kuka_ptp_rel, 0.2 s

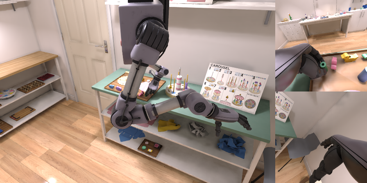R joints -28 9 136 0 -50 -1, 380 -302 306, 36 -12 -92, 93 13 35, 96, tips 15 -12 123, 26 105 124, 5 106 125, -16 106 122, -40 102 103. L joints -26 34 80 62 -93 -110, 36 442 38, -42 13 -90, 27 96 1, 14, tips 15 -30 124, 22 -62 125, 5 -56 125, -11 -40 66, -27 -37 59. Torso joints 730. Base. Camera -1 -911 885, -3 85 -52, 100 1 -4

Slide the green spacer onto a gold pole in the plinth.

L: PTP_REL {A1 -0.17, A2 0.15, A3 0.31, A4 0.18, A5 -0.02, A6 0.18}
L: GRIP(0.0)
L: SET_thumb({thumb_x 1.0, thumb_y -5.1, thumb_z -1.0})
L: SET_index({index_x 0.0, index_y 2.7, index_z -0.2})
L: SET_ring({ring_x 0.1, ring_y -0.5, ring_z -2.1})
L: SET_little({little_x 0.3, little_y 0.1, little_z -1.3})
